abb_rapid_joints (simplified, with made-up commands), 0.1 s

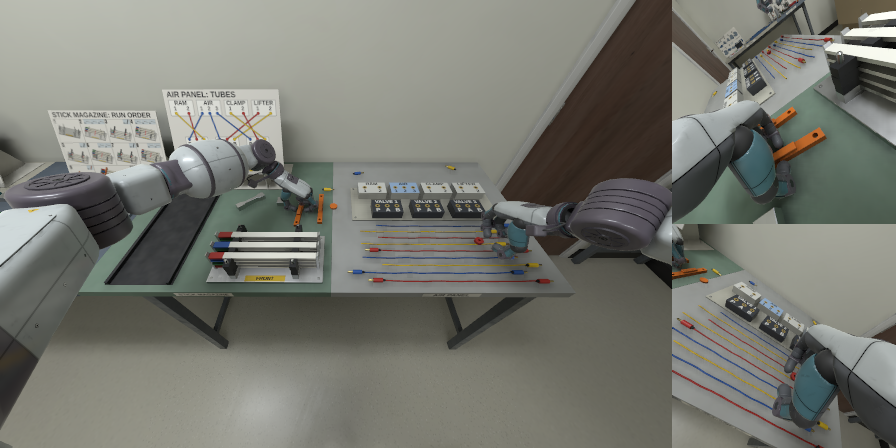R joints 101 91 -91 133 52 -55 54, 548 -402 971, -1 0 -100, 100 1 -1, 11, tips 24 36 133, 26 80 135, 9 54 92. L joints 98 32 -93 62 121 -62 -79, 821 136 822, 0 0 -100, 9 100 0, 14, tips 24 -34 133, 26 -82 135, 9 -55 93. Torso joints 474. Base. Head 0 48. Camera 198 0 1434, 67 0 -74, 0 -100 0
T_ROB_R: MoveAbsJ [101.3,91.0,-90.6,132.6,52.2,-55.1,53.6], v10, fine, tool0;
T_ROB_R: g_MoveTo 10.8;
T_ROB_R: Set_thumb [24.5,35.9,132.9];
T_ROB_R: Set_index [26.2,80.2,135.0];
T_ROB_R: Set_middle [8.9,54.0,92.4];
T_ROB_L: MoveAbsJ [98.2,32.4,-92.5,62.2,121.3,-61.9,-78.9], v10, fine, tool0;
T_ROB_L: g_MoveTo 13.8;
T_ROB_L: Set_thumb [23.8,-34.3,133.3];
T_ROB_L: Set_index [25.7,-82.2,135.0];
T_ROB_L: Set_middle [8.9,-54.8,93.0];
Set_torso [474.4];
Set_base [0.0,0.0,0.0];
Set_head [-0.1,47.9];

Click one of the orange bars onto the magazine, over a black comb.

T_ROB_R: g_MoveTo 11.2;
T_ROB_R: Set_thumb [24.5,35.8,132.8];
T_ROB_R: Set_index [26.2,80.3,135.0];
T_ROB_R: Set_middle [8.9,54.0,92.5];
T_ROB_L: MoveAbsJ [98.2,32.5,-92.5,62.3,121.3,-61.8,-78.9], v10, fine, tool0;
T_ROB_L: g_MoveTo 12.8;
T_ROB_L: Set_thumb [23.8,-35.3,133.3];
T_ROB_L: Set_index [25.5,-82.0,134.9];
T_ROB_L: Set_middle [9.0,-54.8,92.3];
Set_head [0.0,47.8];
